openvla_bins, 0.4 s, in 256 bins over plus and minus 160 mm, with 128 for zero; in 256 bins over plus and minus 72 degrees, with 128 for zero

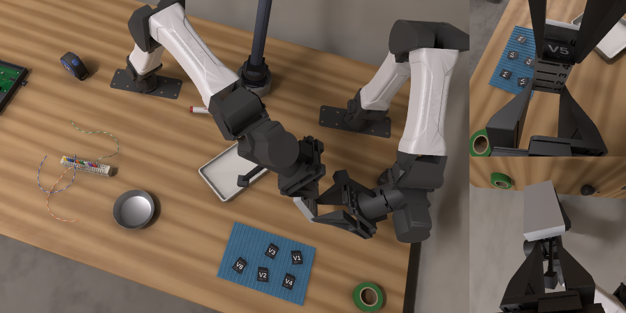R 158 68 771, 84 38 39, 8 -79 61, 23. L 178 115 830, -71 39 59, 12 -75 65, 43. Camera 908, 3 -43 -90

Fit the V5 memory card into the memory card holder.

127 129 129 128 127 129 74 129 129 129 128 129 128 113
